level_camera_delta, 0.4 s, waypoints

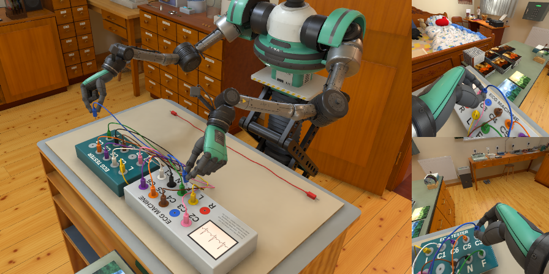R -360 602 1074, 11 77 -63, -99 1 -16, 1, tips 15 35 124, 17 56 125, 7 45 63, -10 43 56, -22 42 51. L -35 598 737, -61 76 -22, -30 4 95, 0, tips 14 -36 124, 16 -58 125, 7 -45 63, -10 -42 56, -22 -42 51. Camera 1613, 1 55 83, 100 -2 0

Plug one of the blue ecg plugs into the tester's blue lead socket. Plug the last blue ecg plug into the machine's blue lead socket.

R482563477489505496499t505528488i505472486m500500500r500499500l501500500 L472561484501491515500t504475489i505525488r500500500l500500500
